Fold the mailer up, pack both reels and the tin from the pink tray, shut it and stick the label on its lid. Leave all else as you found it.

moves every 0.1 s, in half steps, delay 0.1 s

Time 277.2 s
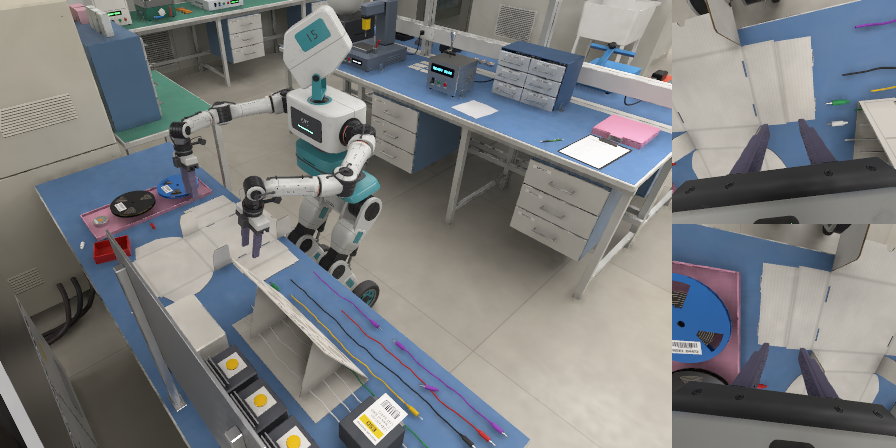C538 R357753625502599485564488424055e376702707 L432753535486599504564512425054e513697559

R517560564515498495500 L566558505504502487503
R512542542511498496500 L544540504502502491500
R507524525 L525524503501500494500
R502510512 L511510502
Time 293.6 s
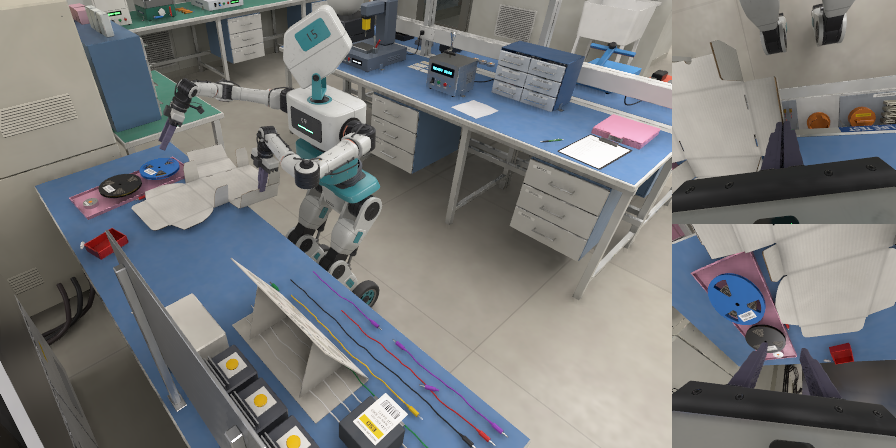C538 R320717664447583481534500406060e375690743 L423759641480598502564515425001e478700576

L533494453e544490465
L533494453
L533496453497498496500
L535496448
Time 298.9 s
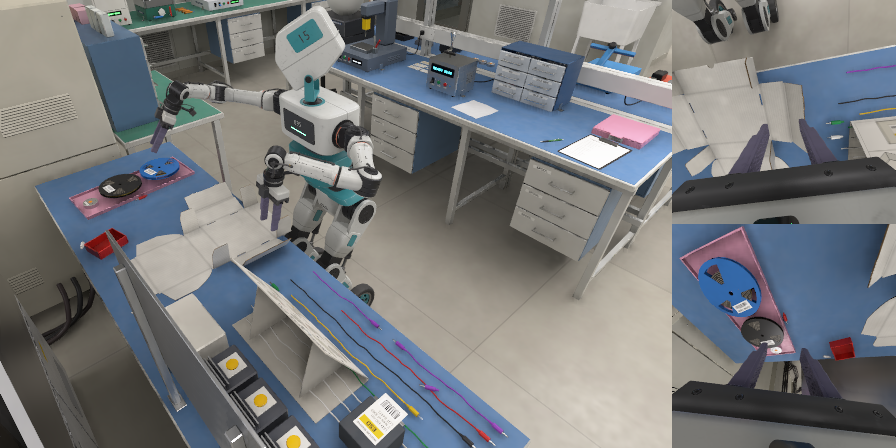C538 R309717654447583481534500406060e364690734 L438737550483598499562510423055e522691548

B544500500
B532500500
B516500500
hold
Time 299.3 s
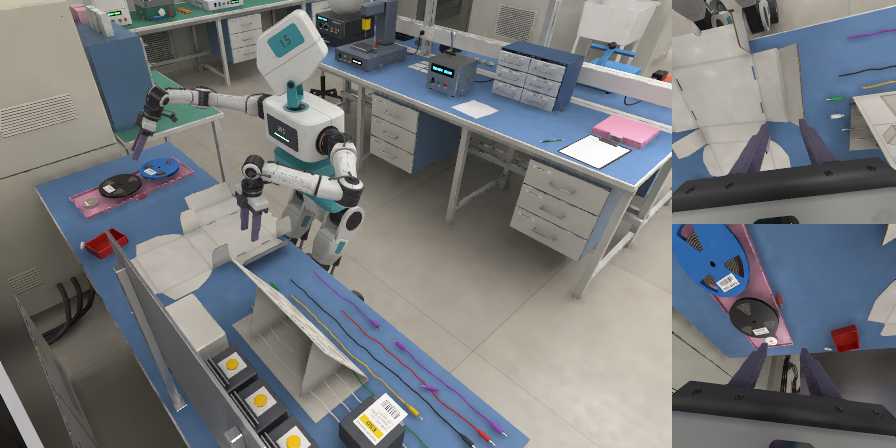C538 R297717644447583481534500406060e353690725 L426737541483599500562510423055e511691539

hold
hold
hold
hold
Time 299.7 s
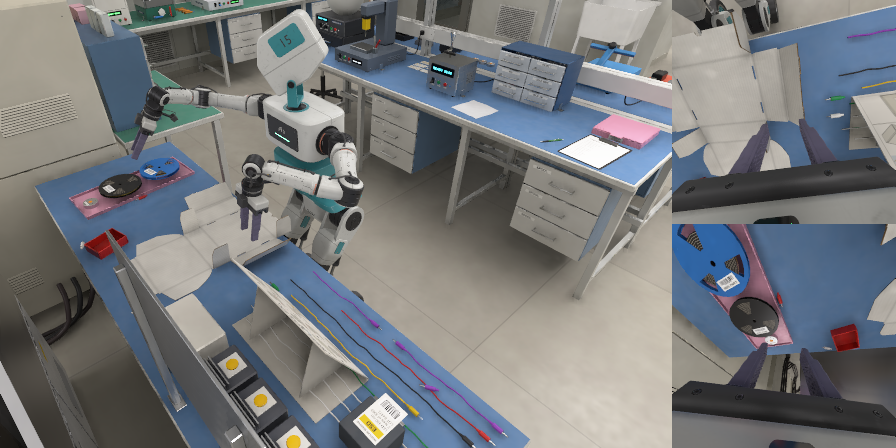C538 R298717645447583481534500406060e353690724 L427737541483598499562510422055e511691539

hold
R502542522505486493491
R503584544507474486483
R501600555509470484500
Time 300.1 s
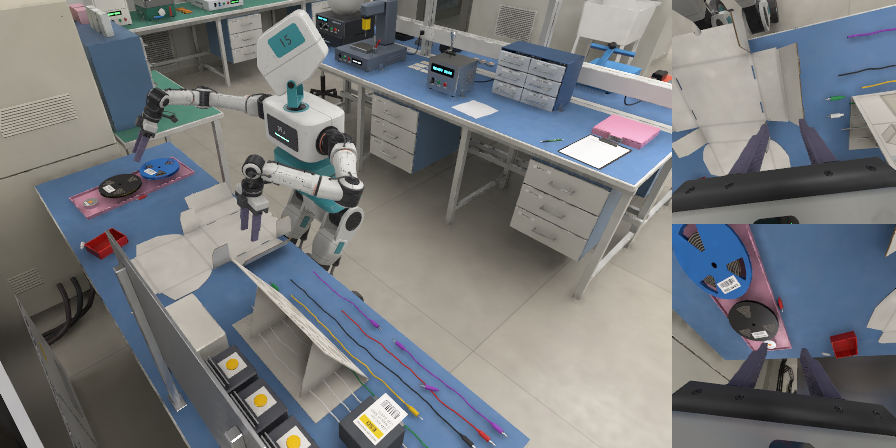C538 R298726650453586479543501410060e354693730 L427737541483598499562510423055e511691539

R502598553509468486475
R504598550509468486500
R504598550509470484470
R498596539507474486500
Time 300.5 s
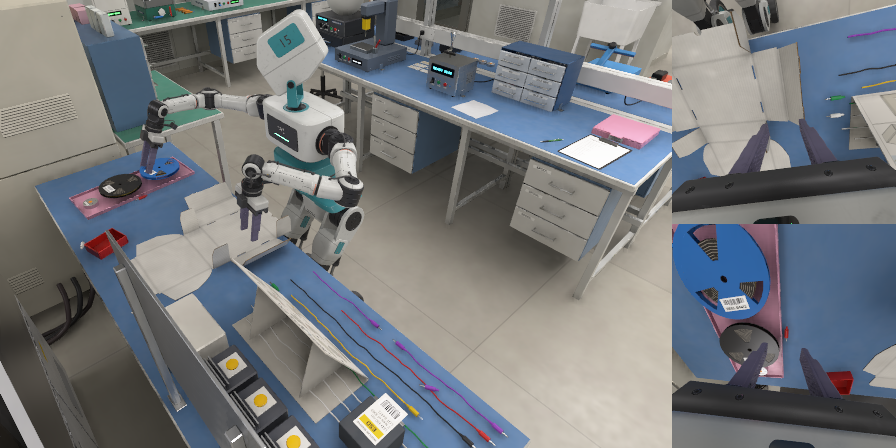C538 R299748661469592476563501423050e358699740 L427737541483598499562510422055e511691538

R490592522506480491500e503514504
R484588499503490495500
R480580483
R487560488502500500500
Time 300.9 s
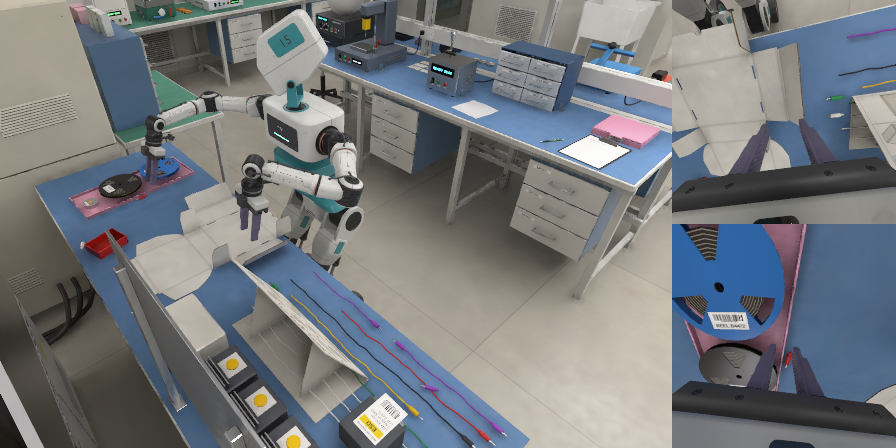C538 R296765662476594475570500429030e358702740 L427737541483598499562510423055e511691539

R495536495500500500470
R498516500
R500504500
hold
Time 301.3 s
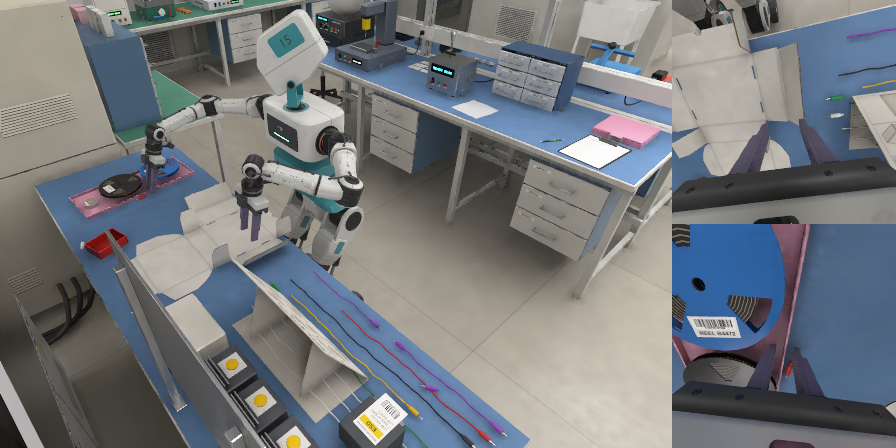C538 R295772661476594476570500429011e357705737 L427737541483598499562510422055e511691539

hold
R500500500
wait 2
R511500486
R522500469500502500500
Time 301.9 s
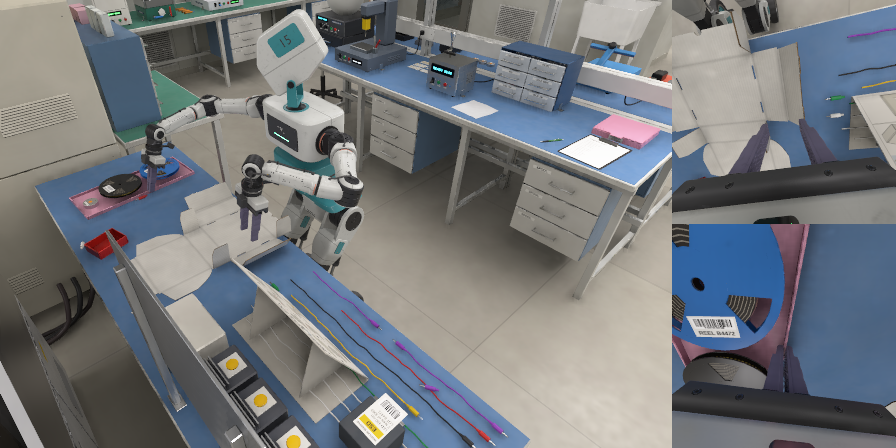C538 R295772661476594476570500429004e357705737 L427737541483598499562510422055e511691538

R532500453500502500500
R534500446500502500500
R538500444500502500500
R542500443500502500500e490500467
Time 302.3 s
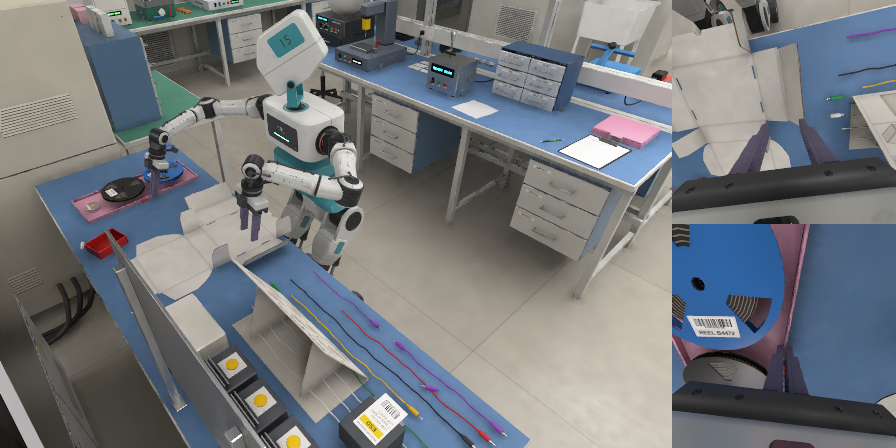C538 R303772650474594477568500426004e355707732 L427737541483598499562510422055e511691539

R543500441500502500500
R541500441500502498500
R541500441500502498500
R541500441500502498500
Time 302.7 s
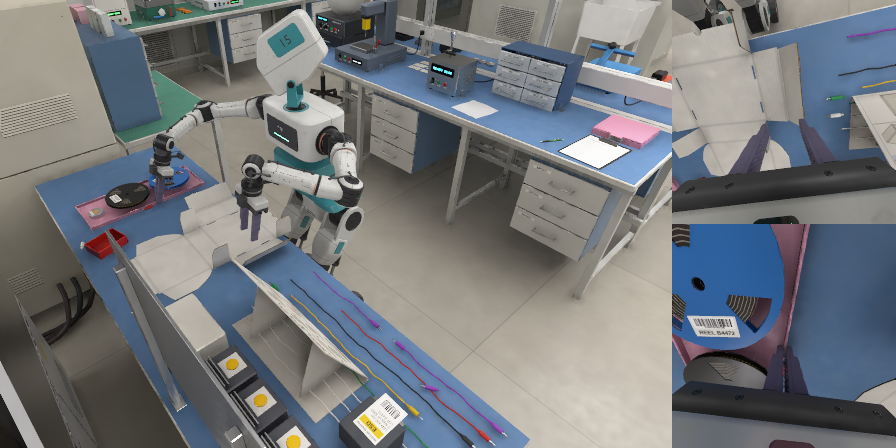C538 R312772637474594478565500424004e353707723 L427737541483598499562510422055e511691539

R540500445500502500500
R535500452
R529500462500500500500
R524500467
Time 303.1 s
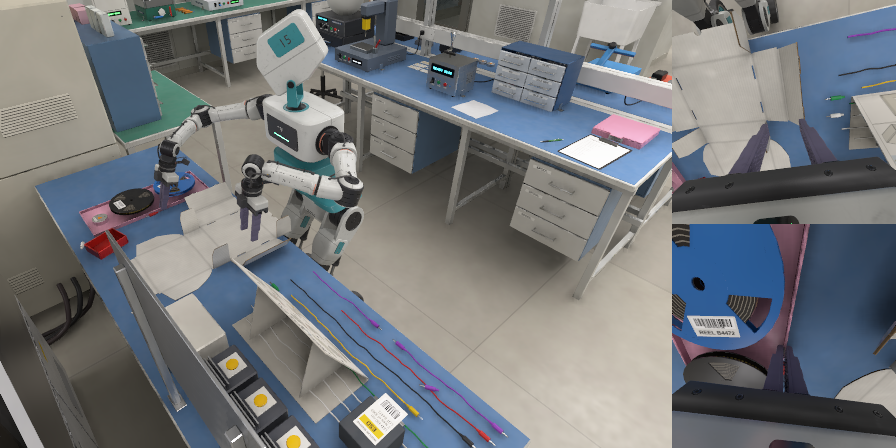C538 R319772627473594478564501423004e352709716 L427737541483598499562510422055e511691539

R522500469500500498500e497496476
R523500471
R525500473500502500500
R525500471
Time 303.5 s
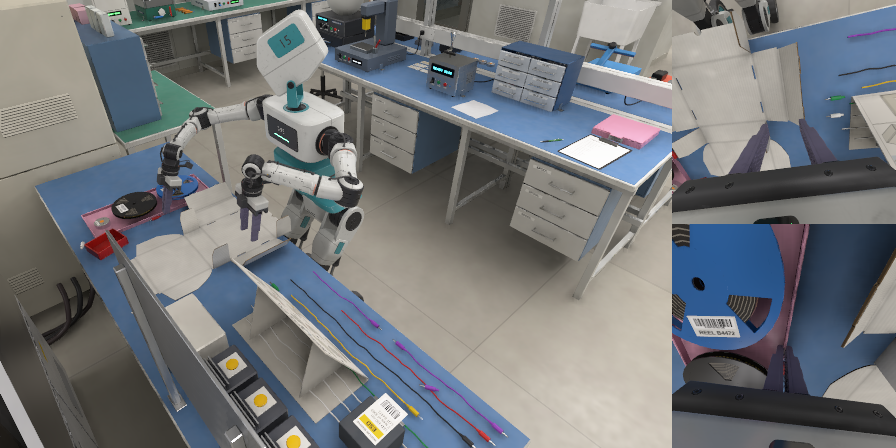C538 R324772620473594478563500423004e352709710 L427737541483598499562510423055e511691539

R523500471
R518500476
R498500502
R478500531500498500500
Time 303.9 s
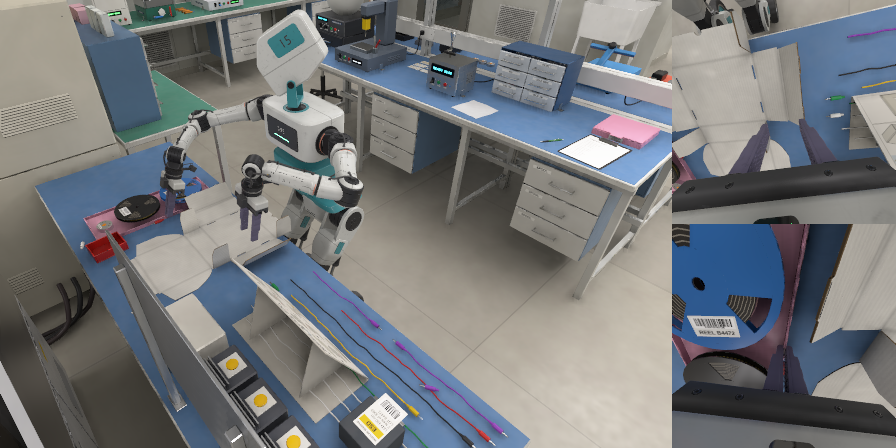C538 R328772616473594479563500423004e352709705 L427737541483598499562510423055e511691539

R464500546500498500500
R466500543500498500526
R479500527
hold
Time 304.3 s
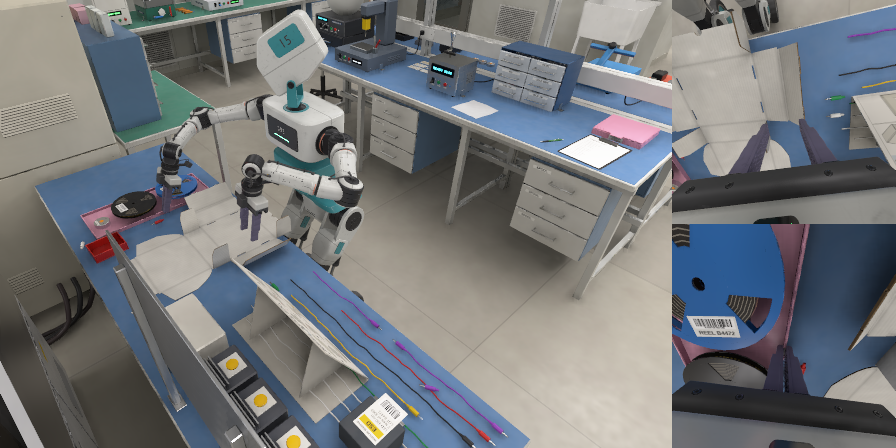C538 R322772624474594478565500424007e352709712 L427737541483598499562510422055e511691539

hold
hold
hold
R499472496502500498500
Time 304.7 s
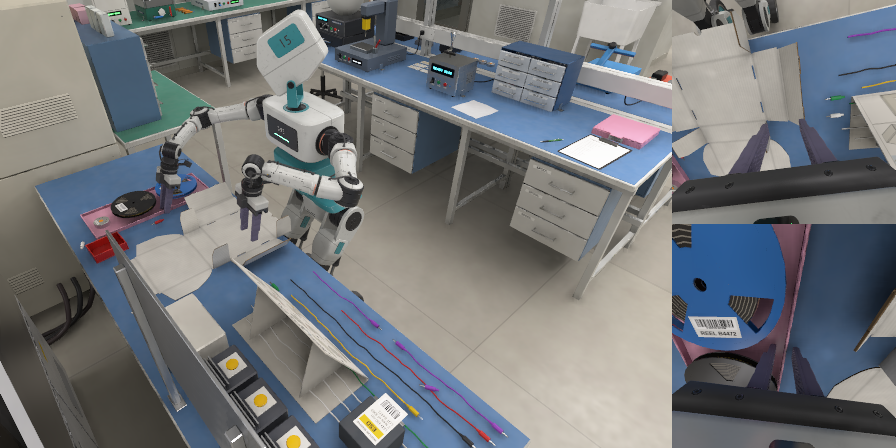C538 R321772624474594478565500424030e352709713 L427737541483598499562510422055e511691539

R499448486505500495503
R499456462510500488500
R499480441517500480506
R502492436520500478500
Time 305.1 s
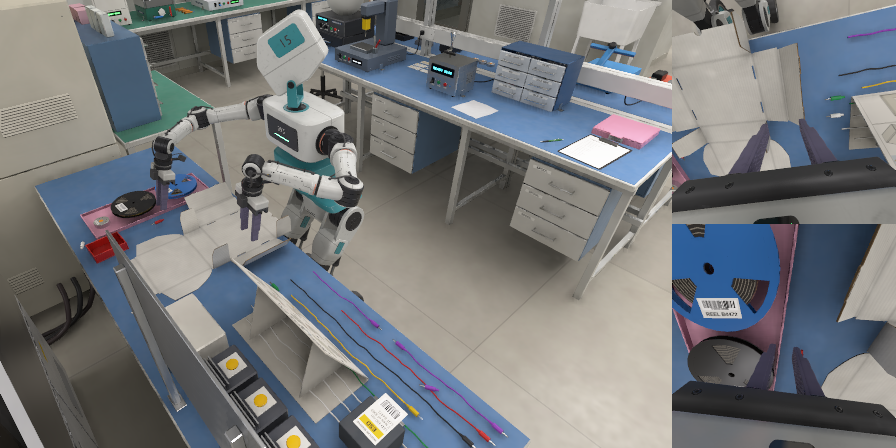C538 R321764618480597483565500424036e351706706 L427737541483598499562510422055e511691539

R503494442518502480500
R502496459511502486500
R499498476507500493500
hold
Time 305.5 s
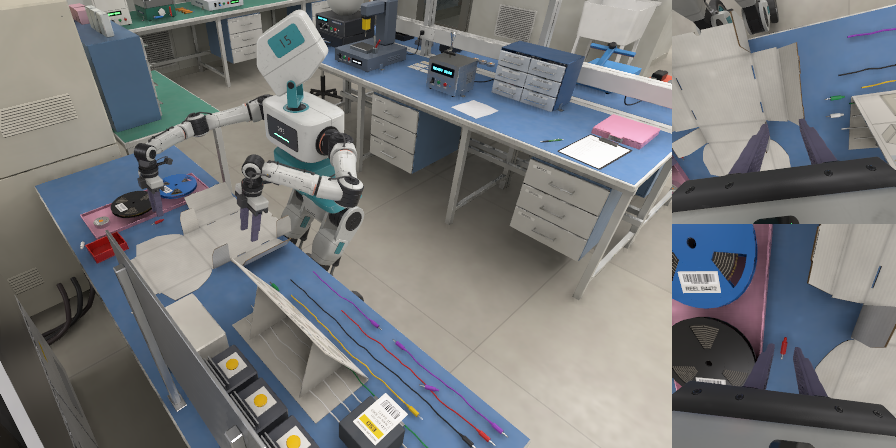C538 R322763607494600495564500423036e356702680 L427737541483598499562510423055e511691539

hold
R498500500
hold
R500506500500500500497
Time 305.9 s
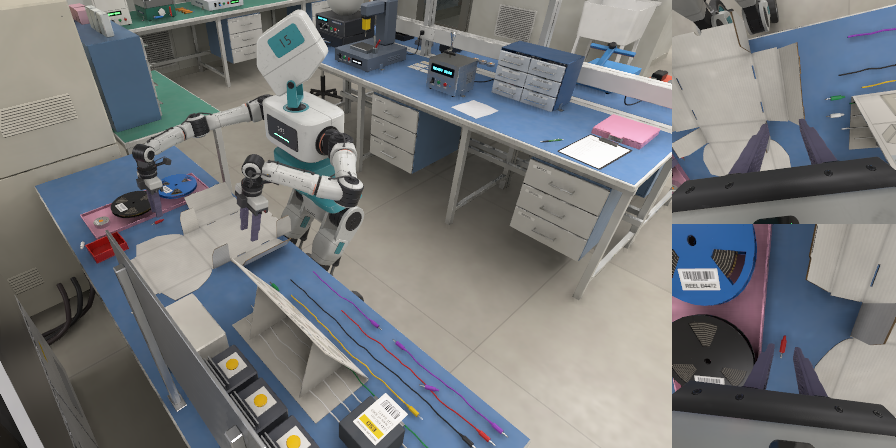C538 R321763607494600496565500424036e357701677 L427737541483598499562510422055e511691539

R493530497502500498500
R487552496
R491550496502500498500e511510484
R496534499500500500497e504510491
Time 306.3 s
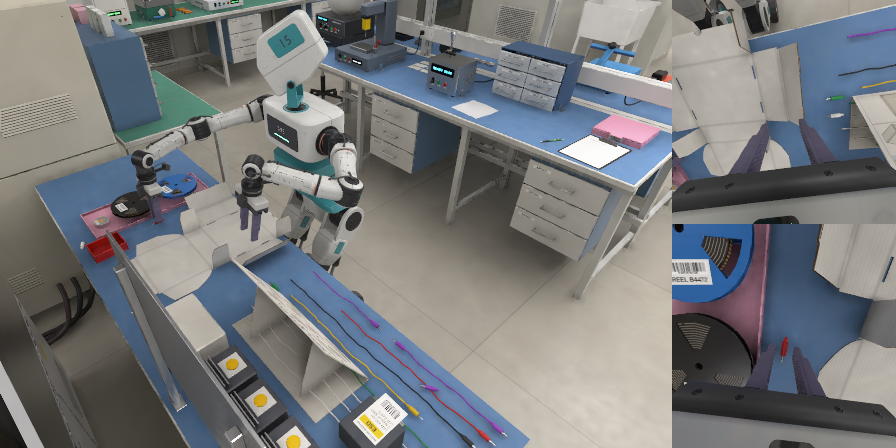C538 R320771606496600497564500424033e359704675 L427737541483598499562510423055e511691539

R498514498e500504500
R500506500500500500497e500500502
hold
R500500500500500500497
